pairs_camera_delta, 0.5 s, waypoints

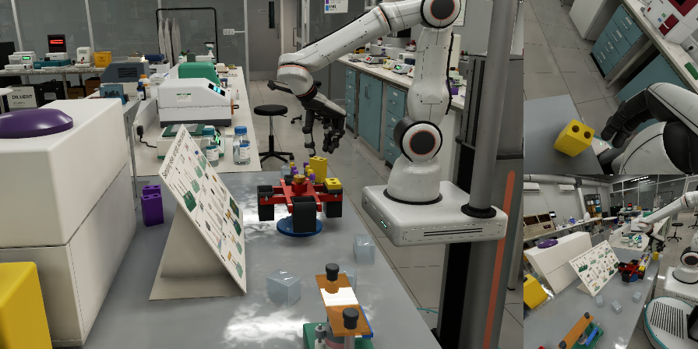R 186 -82 1503, 3 96 29, 77 -20 60, 50, tips 21 31 177, 33 102 178, 9 103 178, -14 57 94, -30 56 84. Base. Camera 1374, -2 -95 -31

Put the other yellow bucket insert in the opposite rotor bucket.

position x=+1 y=-9 z=+60 rotation rx=+1.1 ry=-7.1 rz=-1.8 grip=+1 thumb thumb_x=+0 thumb_y=+0 thumb_z=+0 index index_x=+0 index_y=+0 index_z=+0 middle middle_x=+0 middle_y=+0 middle_z=+0 ring ring_x=+0 ring_y=+0 ring_z=-1 little little_x=+0 little_y=+0 little_z=+0
